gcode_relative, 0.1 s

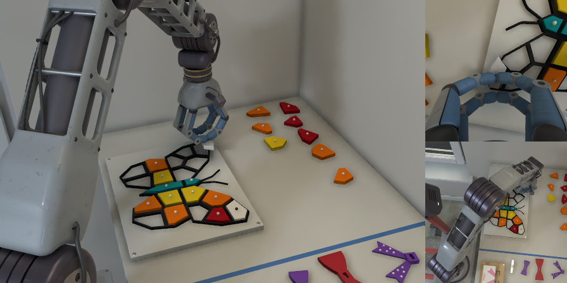R 670 480 844, 0 -1 -100, -95 -30 1, 0, tips 18 -8 130, 18 8 130, -18 6 129, -18 -6 130. Base. Camera 411 -519 1468, 23 82 -52, 95 -30 -5

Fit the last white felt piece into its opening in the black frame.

G91 G1 X-2.1 Y3.8 Z-3.5
